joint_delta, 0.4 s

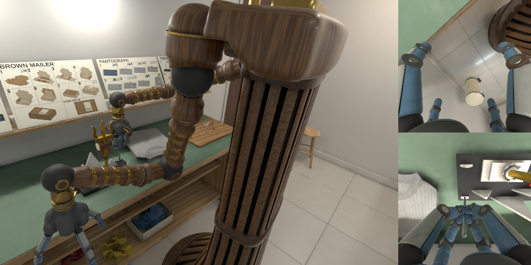R joints 13 62 -91 88 56 -88 40, 637 96 121, 9 -2 -100, 81 59 6, 2, tips 0 -10 179, 10 0 179, 0 11 179, -11 0 179. L joints -46 21 114 123 -20 -113 12, 305 549 67, 0 0 -100, 0 -100 0, 195, tips 0 110 179, 110 0 179, 0 -110 179, -110 0 179. Torso joints 473. Base. Camera -283 774 791, 47 -76 -45, -82 -56 10

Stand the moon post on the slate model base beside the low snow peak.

R500498499498498502498502t500499500i501500500m500501500r499500500 B500500500
